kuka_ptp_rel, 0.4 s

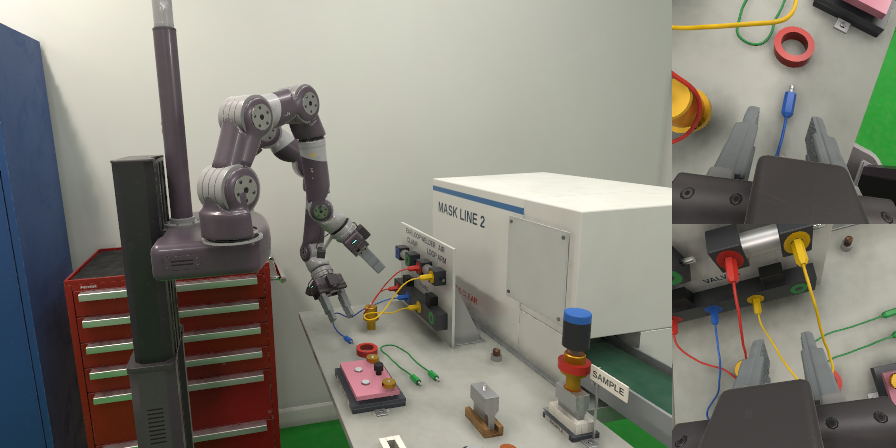R joints -38 22 44 105 50 -36 -10, 440 -14 226, 66 -4 -75, -6 -100 0, 33. L joints 4 43 72 72 -68 -47 -10, 351 56 64, 23 -67 -71, -95 -33 0, 47. Torso joints 895. Base. Camera 69 -1228 594, 21 96 -19, 98 -22 -3

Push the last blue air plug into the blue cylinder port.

R: PTP_REL {A1 14.79, A2 -10.49, A3 9.40, A4 9.11, A5 -20.74, A6 -7.13, A7 8.81}
L: PTP_REL {A1 -0.75, A2 2.70, A3 -1.67, A4 -1.87, A5 -2.60, A6 0.33, A7 1.11}
